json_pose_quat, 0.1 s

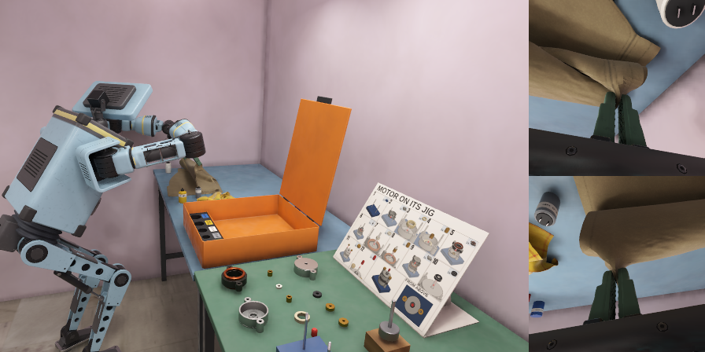R 580 -138 159, 51 -16 -85, 28 96 -1, 6. L 724 224 100, 44 -11 -89, 25 97 1, 6. Base. Camera -479 -1690 642, 68 68 -28, 72 -69 5
{"right": {"position": [0.580, -0.138, 0.159], "rotation": [0.272, 0.137, 0.951, -0.044], "gripper": 0.006}, "left": {"position": [0.724, 0.224, 0.100], "rotation": [0.229, 0.123, 0.965, -0.026], "gripper": 0.006}, "base": [0.000, 0.000, 0.000]}

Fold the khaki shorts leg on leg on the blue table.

{"right": {"position": [0.574, -0.128, 0.159], "rotation": [0.272, 0.136, 0.952, -0.043], "gripper": 0.007}, "left": {"position": [0.716, 0.235, 0.100], "rotation": [0.229, 0.121, 0.966, -0.025], "gripper": 0.007}, "base": [0.005, -0.007, -0.004]}
